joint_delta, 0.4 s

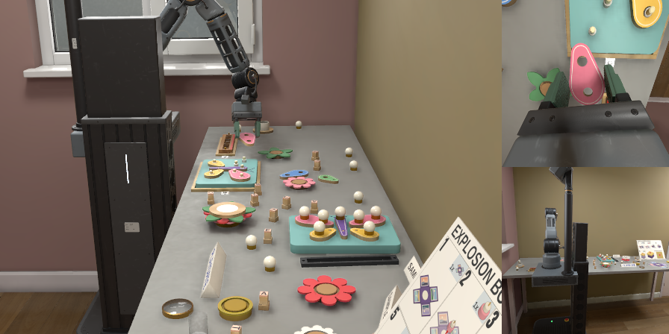R joints 86 29 128 -49 33 -54, 6 -357 96, -42 -4 -91, -20 98 5, 57. Torso joints 519. Base. Camera -1972 -454 612, 95 4 -30, 4 -100 -2

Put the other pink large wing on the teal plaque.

R516528467527562603498 B500500500
